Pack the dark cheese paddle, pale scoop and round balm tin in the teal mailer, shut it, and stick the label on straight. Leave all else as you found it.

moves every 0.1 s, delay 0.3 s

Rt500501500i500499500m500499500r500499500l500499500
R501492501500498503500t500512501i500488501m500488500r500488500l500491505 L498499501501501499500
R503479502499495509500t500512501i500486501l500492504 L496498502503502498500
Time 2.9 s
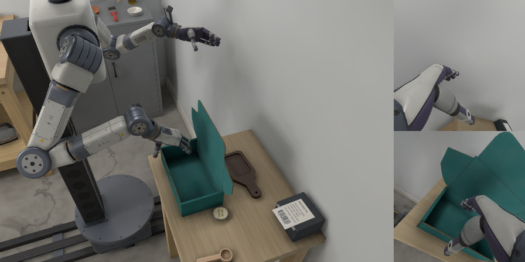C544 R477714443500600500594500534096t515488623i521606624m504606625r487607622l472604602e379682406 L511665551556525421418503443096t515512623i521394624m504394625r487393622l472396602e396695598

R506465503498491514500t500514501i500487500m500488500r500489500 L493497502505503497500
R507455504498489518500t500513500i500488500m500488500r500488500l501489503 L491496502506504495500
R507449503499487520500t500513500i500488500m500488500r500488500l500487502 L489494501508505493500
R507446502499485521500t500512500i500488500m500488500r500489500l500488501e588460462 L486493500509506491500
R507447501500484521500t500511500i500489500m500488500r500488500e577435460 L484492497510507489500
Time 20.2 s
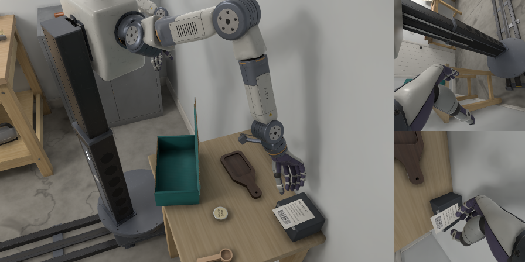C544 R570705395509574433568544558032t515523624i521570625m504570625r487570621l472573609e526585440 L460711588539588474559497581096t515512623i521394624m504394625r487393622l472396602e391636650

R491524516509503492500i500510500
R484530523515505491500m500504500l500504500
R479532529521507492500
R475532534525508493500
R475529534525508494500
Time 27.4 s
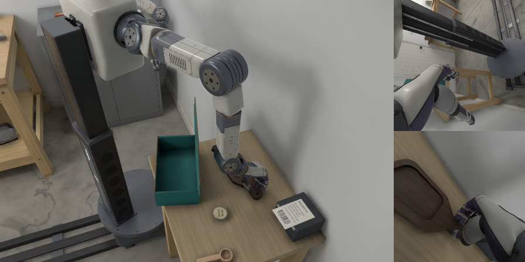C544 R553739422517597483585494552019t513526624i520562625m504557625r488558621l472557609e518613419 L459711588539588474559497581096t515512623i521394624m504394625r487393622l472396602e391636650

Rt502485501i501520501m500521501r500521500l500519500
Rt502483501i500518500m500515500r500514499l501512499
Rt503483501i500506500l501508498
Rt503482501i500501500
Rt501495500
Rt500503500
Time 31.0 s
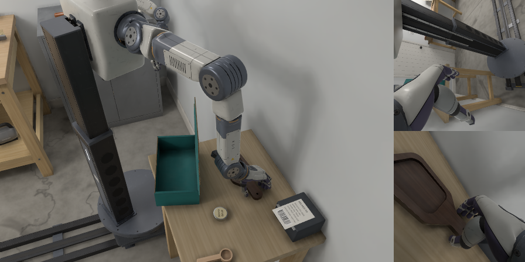C544 R553742421517597484582495557058t514510624i521583626m504583626r487583621l472586609e518616418 L459711588539588474559497581096t515512623i521394624m504394625r487393622l472396602e391636650

hold
Rt501505500i500495500m500495500r500495500l500494500
Ri500495500m500494500r500495500l500494500
Ri500494500m500494500r500495500l500494500
Rt501505500i500494500m500494500r500495500l500494500
Rt501506500i500494500m500494500r500495500l500495500
Ri500493500m500494500r500495500l500495500
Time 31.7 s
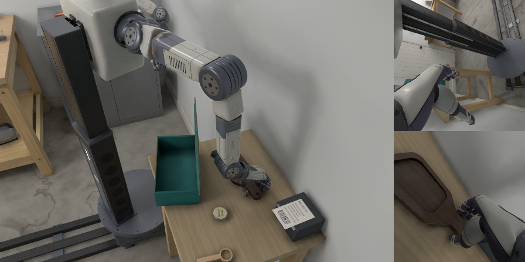C544 R553742421517597484582495557049t514512624i521576626m504576626r488577621l472577609e518616418 L459711588539588474559497581096t515512623i521394624m504394625r487393622l472396602e391636650

Rt501506500i500498500m500494500r500495500l500495500
Rt501507500m500494500r500495500l500495500
Rt501507500m500494500r500495500l500495500
Rt502504500i500497499m500499499r500493500l500495500
Rt503520497i499489497m500496497
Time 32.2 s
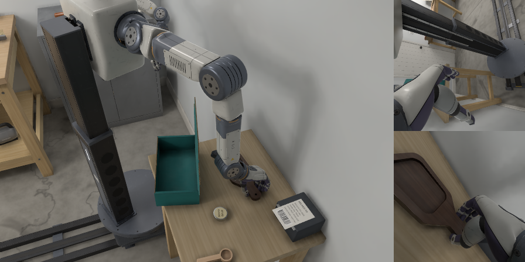C544 R553742421517597484582495557039t514514624i521568626m504566626r488569621l472569609e518616418 L459711588539588474559497581096t515512623i521394624m504394625r487393622l472396602e391636650

Rt504535491i499482495m500492496
Rt506545484i499479492m500488495
Rt505543485r501494498
R501501500t505543485i499477492m501485495l500497500
R501495500
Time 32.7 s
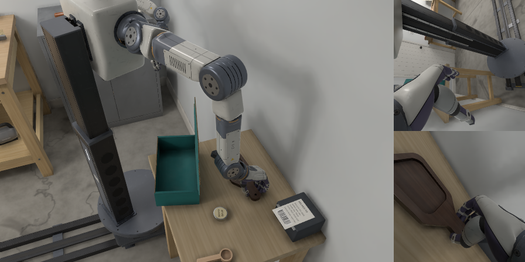C544 R553742421517597484582495557034t514516624i521565625m504564625r487561622l472562609e518616418 L459711588539588474559497581096t515512623i521394624m504394625r487393622l472396602e391636650

R501487500t505543484i500476491m501485494
R501478500t503540486i500478492m500486494r500497499
R499473501t501532491i500482494m500488495r500498500
R499472501t501536489i500480493m501487494
R500476500t502539487i500478492m501486494
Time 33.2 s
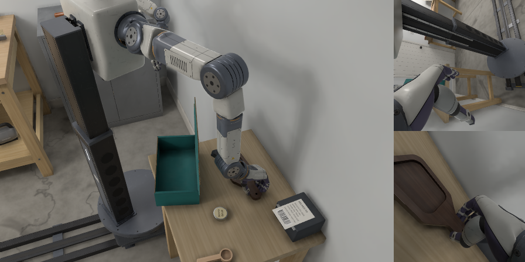C544 R553740421517597484582495557032t515518624i520566626m504564626r488559621l472559609e518613419 L460711588539588475559497581096t515512623i521394624m504394625r487393622l472396602e391636650

R500486500t502543484i499476491m501485493r500497499
Rr500496499
R500500500
hold
hold
